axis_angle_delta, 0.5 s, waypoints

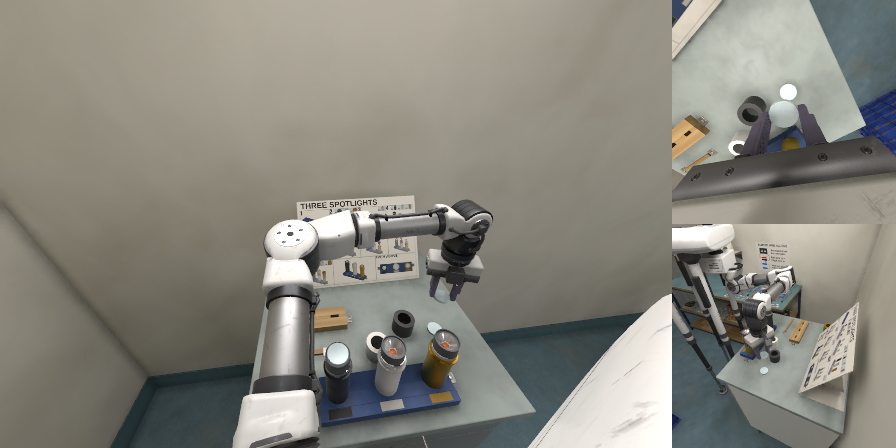R 468 -484 1034, 1 -1 -100, -70 -72 0, 39. Base. Camera 249 -44 1486, 75 -42 -51, -49 -87 0

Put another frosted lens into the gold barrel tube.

position: -6.5 7.6 6.6; rotation: 0.72 0.69 0.07 0.5; gripper: 0.0
base: 0.0 0.0 0.0
